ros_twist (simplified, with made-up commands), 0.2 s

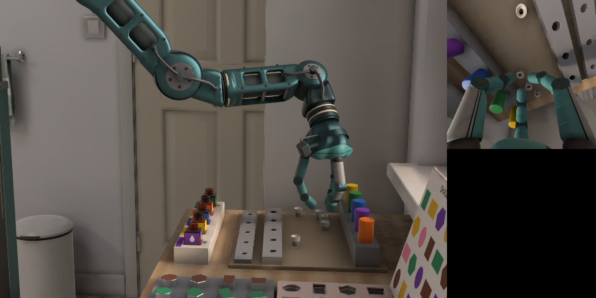R 581 56 67, -1 0 -100, -48 88 0, 27, tips 0 -22 152, 19 11 153, -19 11 153. Base. Camera 471 -1232 422, -7 98 -19, 100 7 0

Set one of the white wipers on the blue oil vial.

twist: {linear: {x: 0.010, y: 0.006, z: -0.022}, angular: {x: 0.00, y: 0.00, z: 0.00}}
gripper: {position: 0.027}
thumb: {thumb_x: 0.000, thumb_y: 0.000, thumb_z: 0.000}
index: {index_x: 0.000, index_y: 0.000, index_z: 0.000}
middle: {middle_x: 0.000, middle_y: 0.000, middle_z: 0.000}
cmd_vel: {linear: {x: 0.000, y: 0.000}, angular: {z: 0.00}}
